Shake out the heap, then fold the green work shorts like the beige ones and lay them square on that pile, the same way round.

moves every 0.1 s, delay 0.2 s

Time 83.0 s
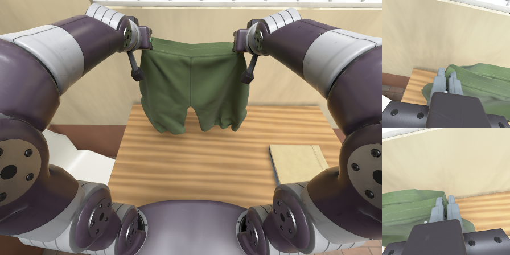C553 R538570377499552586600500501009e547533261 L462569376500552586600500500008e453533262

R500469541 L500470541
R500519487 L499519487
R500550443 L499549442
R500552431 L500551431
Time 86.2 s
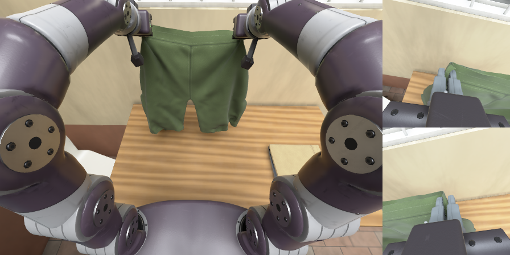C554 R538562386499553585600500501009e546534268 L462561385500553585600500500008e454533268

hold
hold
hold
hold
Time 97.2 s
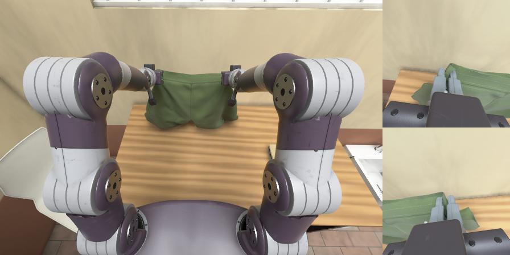C554 R538618398494554584600500507009e545543295 L462618397506554584600500493008e455543295

R500533466496499499500 L500533466496500501500
R500533466496499500500 L500533466496501501500
R500533466496500500500 L500533466496501500500e501503505
R500532466496500500500e499508501 L500533466496501500500e501504509
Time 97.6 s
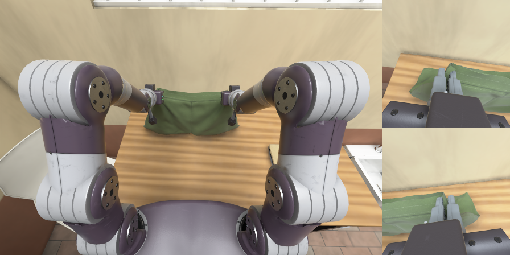C554 R538630386494558581600499508009e545544294 L462630385506558581600500493008e456544294

R499532466496499500500 L500533466496501500500
R499533466496499500500 L500534466497501500500
R500533467497499499500 L500533467497501500500
R500533467497499499500 L500534467497501501500
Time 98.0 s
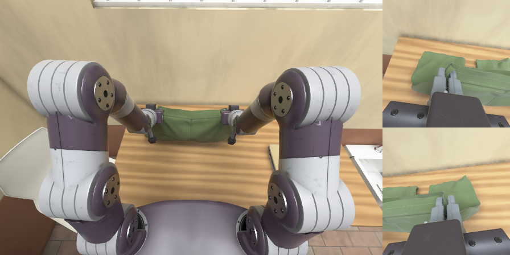C554 R538644372494562578600500508009e544547296 L462644371507562578600500491008e456546298

R499533467496499500500 L501533467497501501500
R499533466496499500500 L501533467496501500500
R500533466497499500500 L500533467496501500500
R500533466497499500500 L500534466497501500500
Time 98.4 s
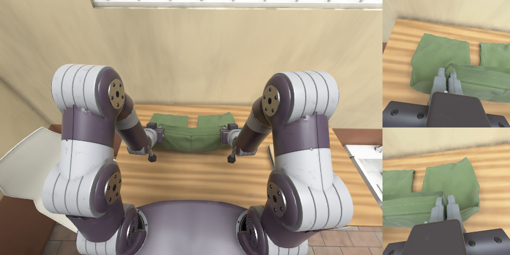C554 R538660357493566575600500510009e543554302 L463660356508566575599500490008e457554305

R500533467497499500500 L500533466497501500500
R500532468497499499500 L500532468497501500500
R500526473497499499500 L500526474497501501500
R500519480 L500519480
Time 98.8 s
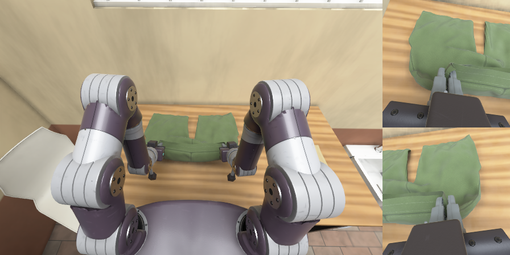C554 R538674343492569572599500511009e542566311 L463674343509569572599500489008e459567315

R500510489 L500509489499500500500
Le499503494
Le499498494
L500499499
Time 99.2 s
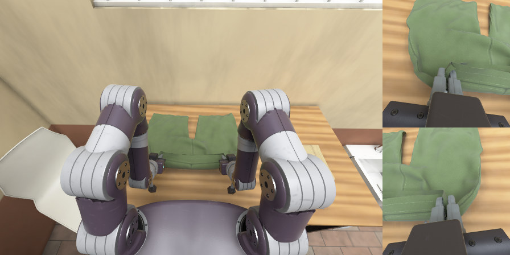C554 R538680338492571570599499512009e541572314 L463680338508571570599500488008e460573318

hold
R500499499
hold
L500500500
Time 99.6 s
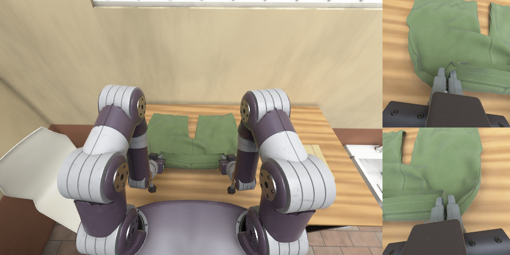C554 R538679338492571570599499512009e541572314 L463679338508571570599500488008e460573317

L500501501
L500501503
L500500503
L500500501
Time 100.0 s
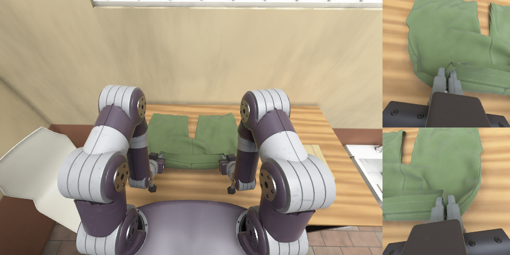C554 R538679338492571570599499512009e541572314 L463680339508571570599500488008e459573317

hold
hold
hold
B497500500
B487500500
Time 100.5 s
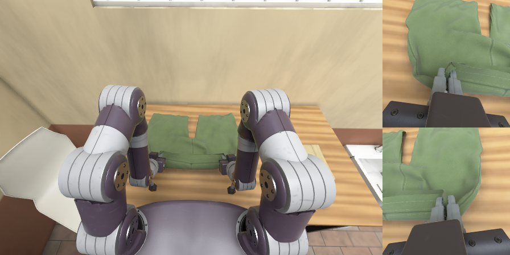C554 R538679338492571570599499512009e541572314 L463680339508571570599500488008e459573317

B472500500
B457500500
B447500500
L500498496501500500500 B442500500
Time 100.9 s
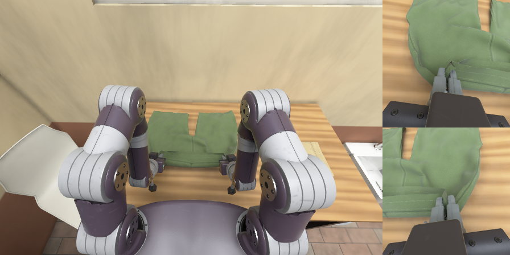C554 R538680336492571570599499512009e541572311 L463680337508571570599500488008e459573314

B441500500
L500500502 B446500500
B456500500
B469500500
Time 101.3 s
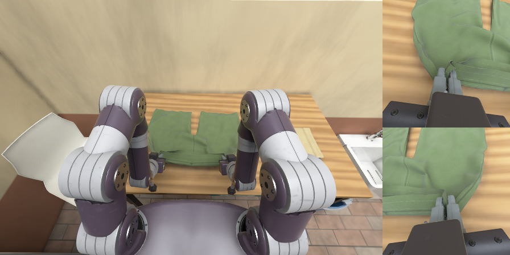C553 R538679339492570571599499512009e541572315 L463680340509570571599500488008e459573318

B485500500
hold
hold
hold
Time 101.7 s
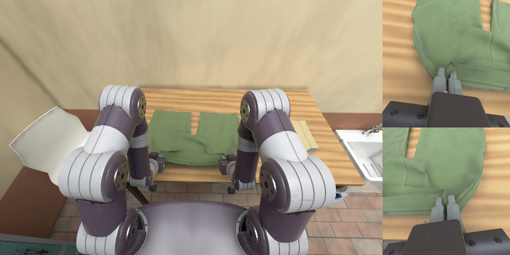C553 R538679339492570571599499512009e541572315 L463680340509570571599500488008e459573319

hold
hold
hold
hold
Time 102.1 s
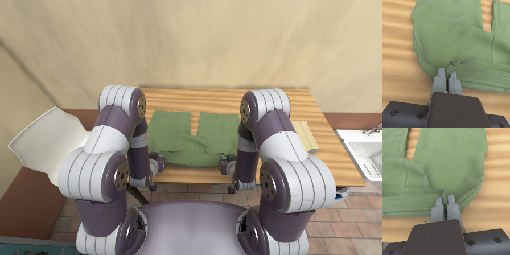C554 R538679338492571570599499512009e541572314 L463680339509571570599500488008e459573317

hold
R500499500 L500499500
R500499501 L500499501 B499500500
R500499502 L500499502 B497500500
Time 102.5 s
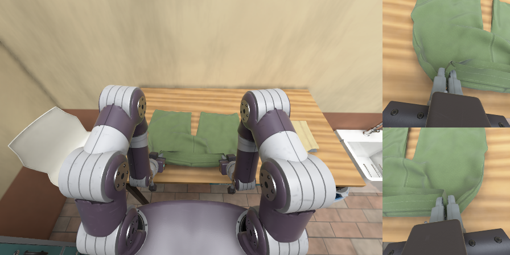C554 R538679338492571570599499512009e541572313 L463680339509571570599500488008e459573317

R500499503 L500499503 B495500500
R500499504 L500499504 B494500500
R500499505 L500499505 B493500500
R500499507 L500499507 B492500500
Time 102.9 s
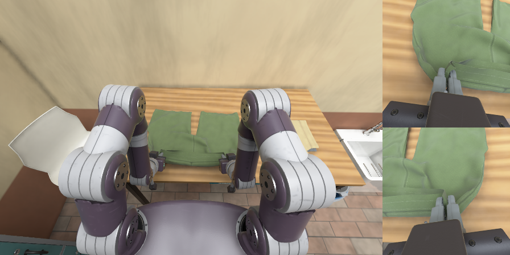C554 R538679340492571570599499512009e541572314 L463680341509571570599500488008e459573318

R500499508 L500499508 B491500500
R501499509 L500499509 B490500500
R501499510 L500499510 B489500500
R500499511 L500498511 B488500500
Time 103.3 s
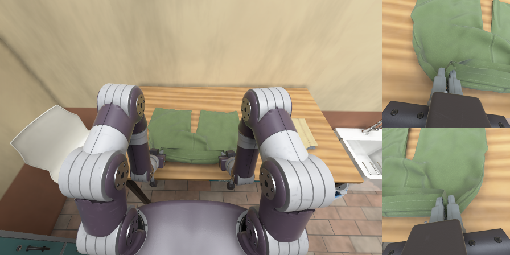C554 R538680344492571570599499512009e542571314 L463680345509571570599500488008e459572318

R500499511 L500499512 B487500500
R500499513 L500499512 B486500500
R500499513 L500499513 B486500500
R500499514 L500498514 B485500500
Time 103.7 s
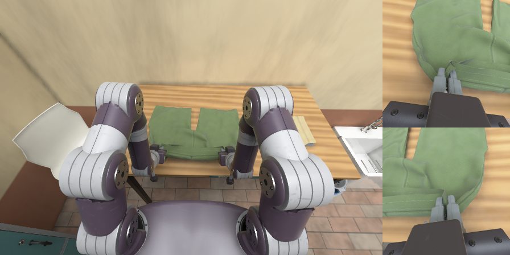C554 R538680349492571570599499512009e542570314 L463680350509571570599500488008e458571318

R500499515 L499499515 B484500500
R500498515 L499499515 B483500500
R500498515 L500499515 B483500500
R500499516 L500498515 B483500500
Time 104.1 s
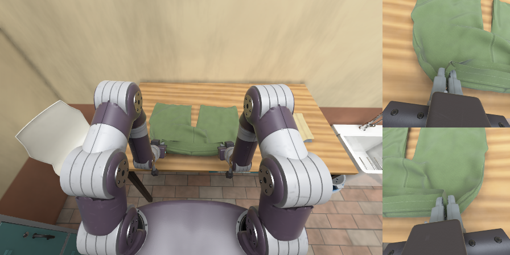C554 R538680356492571570599499512009e543570316 L463680358509571570599500488008e457571319

R501499516 L500498516 B483500500
R501499516 L500499517 B482500500
R500498516 L500499516 B482500500
R500499515 L500498516 B483500499
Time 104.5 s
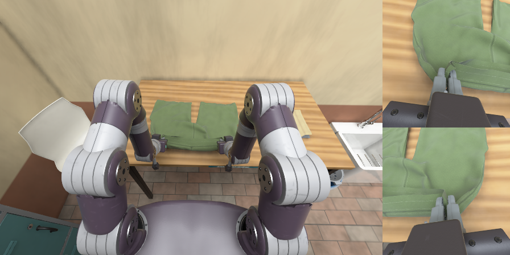C554 R538680363492571570599499512009e543570316 L463680364509571570599500488008e457570319

R500499516 L500499516 B483500499
R501499516 L500499516 B483500500
R501499516 L500499516 B483500500
R500499515 L500499515 B483500500
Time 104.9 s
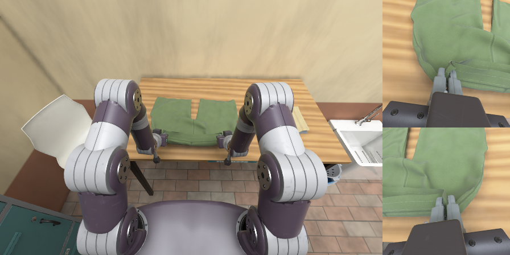C554 R538680371492571570599499512009e544571319 L463680372509571570599500488008e457571321

R500498515 L500499514 B484500500
R500498513 L500498514 B484500500
R500499513 L500498513 B485500500
R500499513 L500499512 B486500500
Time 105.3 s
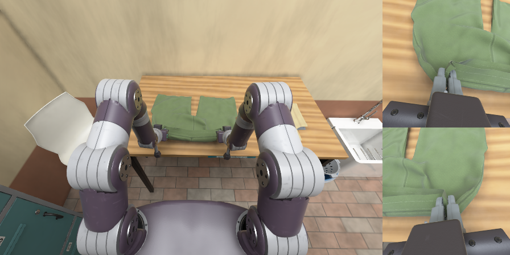C554 R538680377492571570599499512009e544571320 L463680379509571570599500488008e456572322

R500499512 L500499512 B487500500
R500499511 L499499512 B488500500
R500498510 L499498510 B489500500
R501499508 L500499508 B490500500
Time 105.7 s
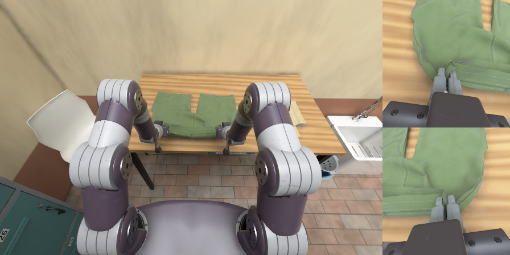C554 R538680382492571570599499512009e544573321 L463680383509571570599500488008e456573323

R501499508 L500499508 B491500500
R500499506 L500498506 B492500500
R500499506 L500499505 B493500500
R500499505 L500499504 B494500500
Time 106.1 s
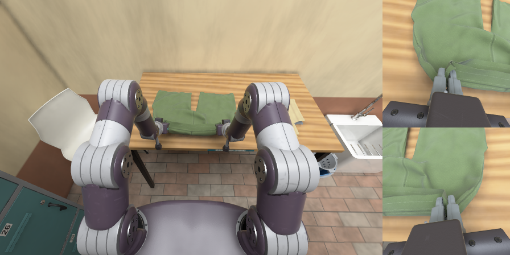C554 R538680386492571570599499512009e544574322 L463680387509571570599500488008e456574324

R500498503 L500499503 B496500500
R500499501 L500499502 B497500500
R500499501
hold
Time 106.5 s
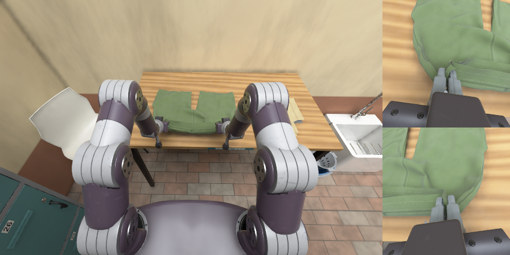C554 R538679388492571570599499512009e544574322 L463680389509571570599500488008e456574324

hold
hold
hold
R500500498504500500500 L500500498504500500500
R500501498508501501500 L500500497508499499500
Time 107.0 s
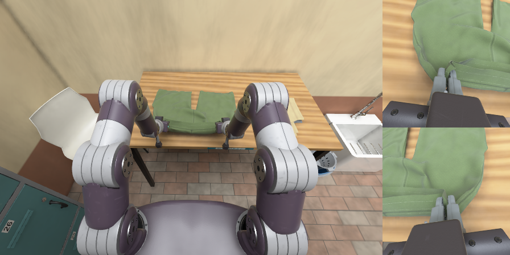C554 R538680388492571570599499512009e544574322 L463680389509571570599500488008e456574324

R500502497513501501500 L500501496513499499500
R500501497517501502500 L500501495517498499500
R500501496519502502500 L500502494519498498500
R500502495519502502500 L500502494519498498500
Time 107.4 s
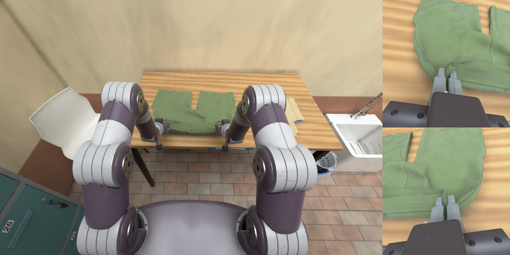C554 R538680387492561579599499511009e544580324 L463681388508561579599500489008e457580326

R500502495520502501500 L500501494520499498500
R500503494520501502500 L499502493520499498500
R500504492520501502500 L500503491520499498500
R500504491520500501500 L500504490520499498500
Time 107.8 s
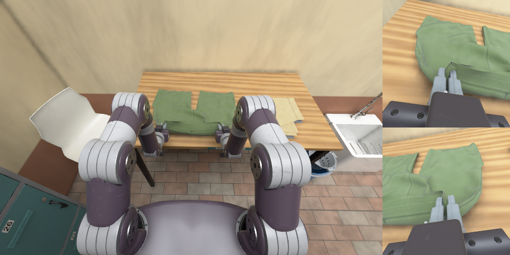C554 R538682385493534594600500508009e543593327 L463682385508534594600500492008e457593329

R500505489520500501500 L501505489520500498500
R500505488520500501500 L500506488520500499500
R500506488520500501500 L500506487520500499500
R500506488519500501500 L500506487519500498500
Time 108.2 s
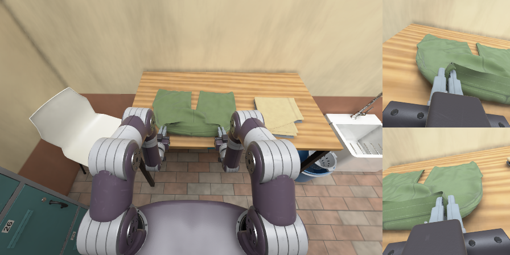C554 R538683382493511599600500508009e542611327 L463683382508511599600500492008e458612330

R500505489515500501500 L500505489516501498500
R500503491511499501500 L500503492512501499500
R500501495507499501500 L500501495506500500500
hold
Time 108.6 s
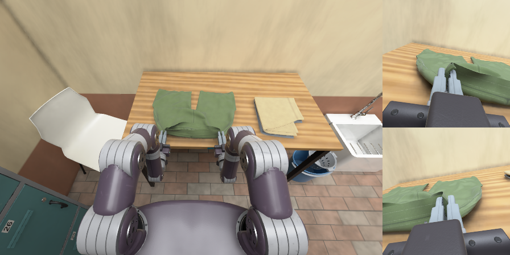C554 R538686378492487599600500508009e542627325 L463686378508486599600500492008e458628328

R500499499
hold
hold
hold
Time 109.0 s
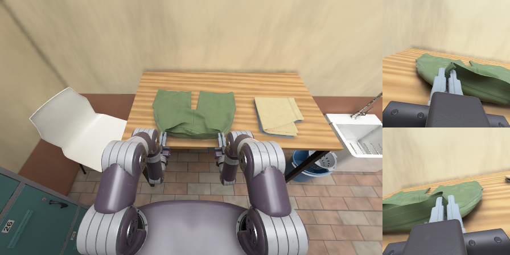C554 R538686377492482598600500508009e543628325 L463686377508483598600500492008e458629327

hold
hold
hold
hold
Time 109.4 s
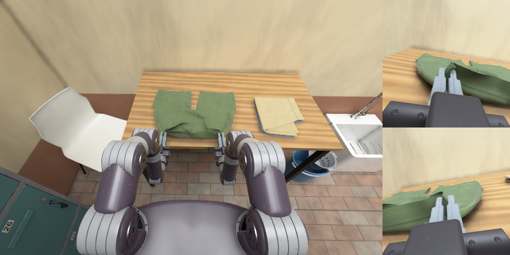C554 R538686377492482598600500508009e543628325 L463686377508483598600500492008e458629327

hold
L500499499501500500500
hold
hold
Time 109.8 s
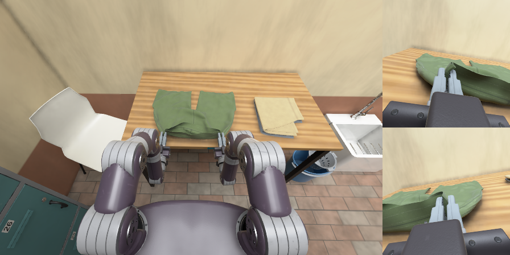C554 R538686377492482598600500508009e543628325 L463686377508483598600500492008e458629327

hold
hold
hold
R501501497499500500500 L499501497499500500500
R501503495498501500500e500501494 L499503495498500500500e499500495
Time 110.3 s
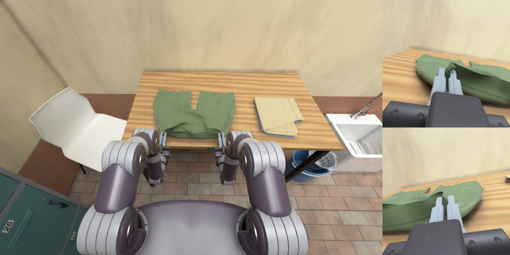C554 R538686377492482598600500508009e543628325 L463686377508482598600500492008e458629327

R501507492497501500500 L498506492497500500500
R502509489496501500500 L497509489496499500500
R502511488495500499500 L497511488496499500500
R503510489496500499500 L498510489496499500500
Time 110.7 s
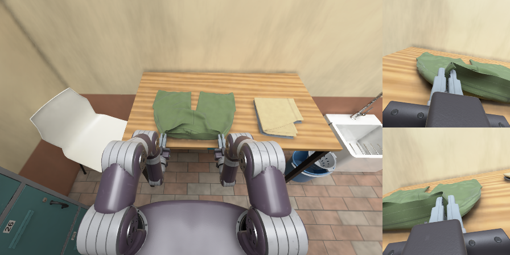C554 R539691375493487599600500507009e542631323 L462691375507487599600500493008e458631326

R503511489496501500500 L497511488496500501500
R503510489496501500500 L497510488496500501500
R502508490496501499500 L497508490497499500500
R502506493 L498505494498499500500
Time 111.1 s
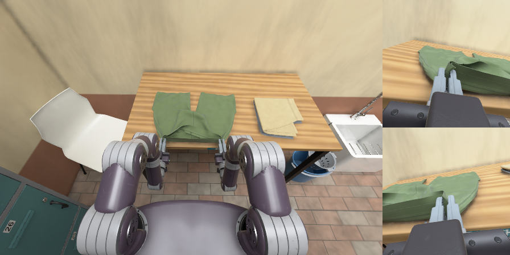C554 R540695370493493599600500507009e543632322 L461695370507492599600500493008e457633325

R502503496499501500500 L498502497
hold
hold
hold
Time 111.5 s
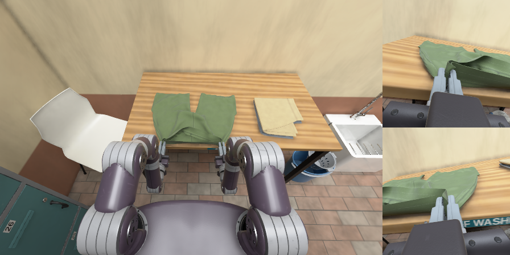C554 R540697369493495600600500507009e543633322 L461697369507494600600500493008e457634324

hold
R501500498500501500510 L500498499500499500510
R501500498499501500526 L500499498500499500527
R500499495498500499500 L501499495498500500500
R499498492497500499512 L501499492497500500512
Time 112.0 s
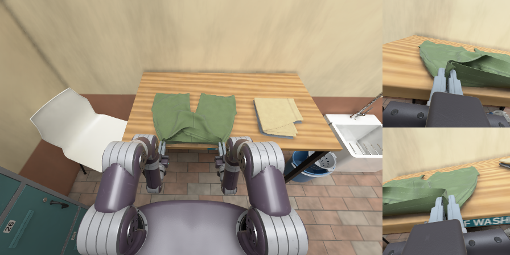C554 R540697369494495600600500506032e543633322 L461697369507494600600500493032e457634324

R500499487495500500500 L500498488495500500500
R502498485493500500510 L498498485493500500509
R503497485492500499500 L498496485492500501500
R503494488491500499500 L498494487490499501503
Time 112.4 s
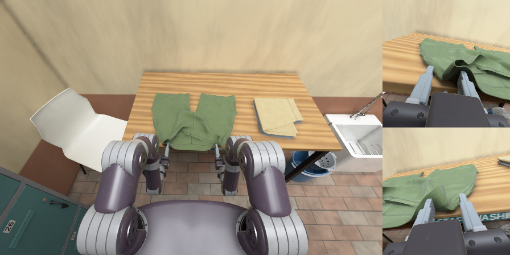C554 R540697364494503600600500506057e543629322 L461697364507502600600500493056e457630324

R503489493487500499500 L497488493487499501500
R504482498484501500504 L496483498484499501500
R504479499482501500500 L496480500483499501500
R504479499482501499500 L496479500482499501504
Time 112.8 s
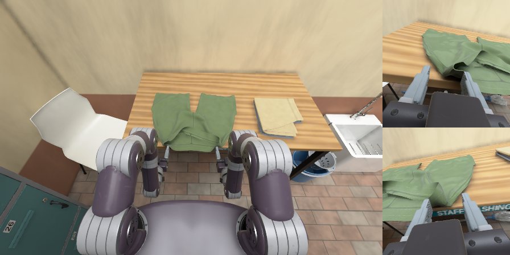C554 R541694361494518598600499506061e544615323 L460693361506517598600500494059e457616326

R504479500482501499500e502437482 L496478500482499501500e495433476
R504478500482501499504 L496478500482499501500
R504477498482501499500 L496477498482499501500
R504479498482502499500 L496478498481499501503
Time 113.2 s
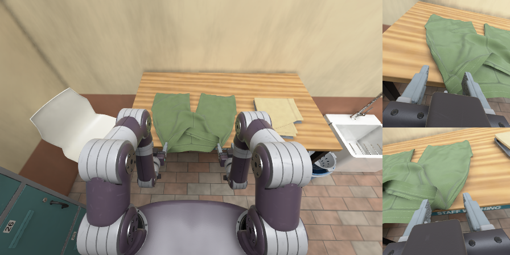C554 R543685361496545589600500505065e545591318 L458684361504544590600500496063e456591320

R503483500485502500500 L496482500484499501500
R502487499489501500500 L497487499489499501500
R501492498494500500500 L499492499494499500500
R501496499 L500496499498500500500
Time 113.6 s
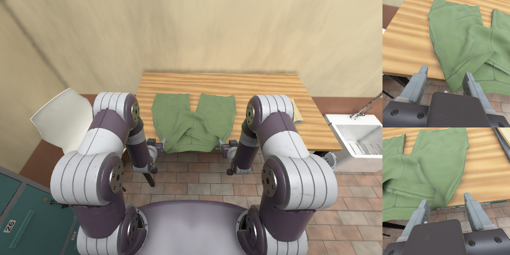C554 R545678360498563578600500503065e546573313 L456678360502563578600500497066e455572314

hold
hold
hold
hold
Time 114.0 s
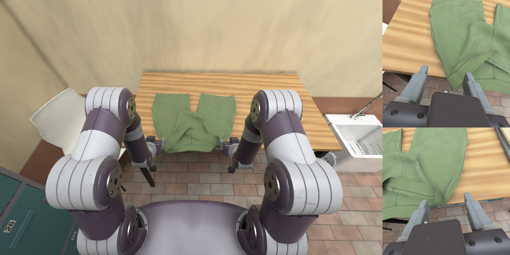C554 R545677360498564576600500503065e546571312 L456677360502564577600500497066e454571313

hold
hold
L500499499
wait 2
R500498498498500499500 L502499499498502502500
R500498497495499499497 L505498499496506505497
R500497496493499499500 L508497499493509507500
R501496495491499498500 L510498499491511509496
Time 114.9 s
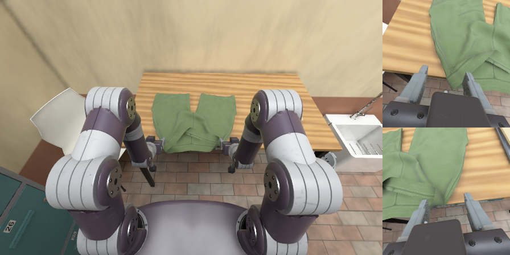C554 R545677360498566575600499503064e546569311 L457677360502566575600502495066e455569312

R501495494490498498500 L511497500491513510500
R501495494490498498500 L511497499491514510500
R501495494490498498500 L511497499491514509500
R501495494490498498500 L511497499491514509500
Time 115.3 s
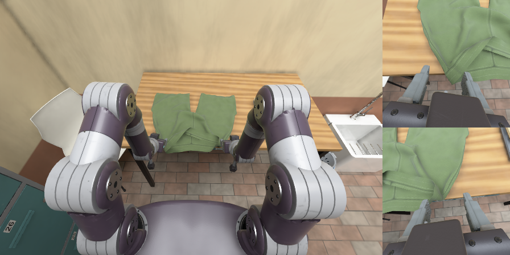C554 R545675358498575566600497506062e546563308 L461676360505575566596514477061e457564310

R501495494490498498500 L511497499491514509500
R501495494489498498500 L510497499491514509500
R501495494490498498500 L510497499491514508500
R501495495490498499500 L510497499491515508500
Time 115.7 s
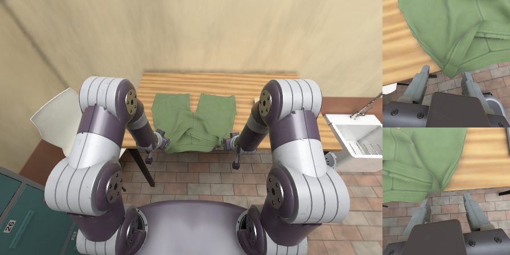C554 R546674356499584555599495509062e547558306 L466675360507584555587522456061e459560309

R501495495490498499500 L510497499491515508500
R501495494490497499500 L511497499491515507500
R501495494490497499500 L511497499491515507500
R501494494490498499500 L510497499491515507500
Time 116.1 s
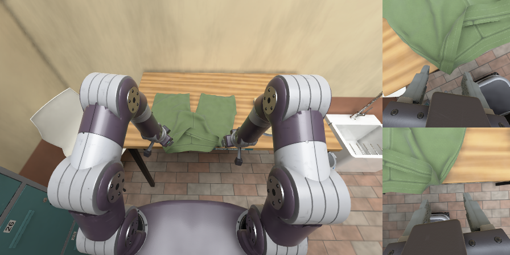C554 R546672354499591542599495513062e547555304 L470674360507591542573524436061e461558309

R501494494490498499500 L510496499491515506500
R501495494490497499500 L511496498491516505500
R501495494490497499500 L511497498491516505500
R501495493490498499500 L510497499491516505500
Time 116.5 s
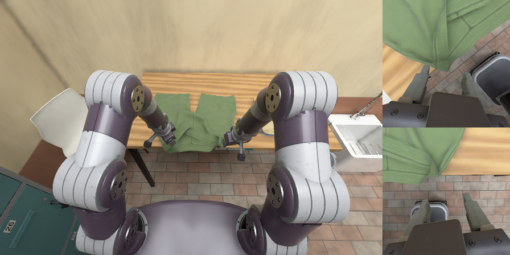C554 R547670352500596526598495518062e547553303 L475673360506596526551519416061e463558310

R501494493490498500500 L510496499491516505500
R500494494490497500500 L510496498491516504500
R500494494490497500500 L509496499491516504500
R501494494490497499500 L509497499491516503500
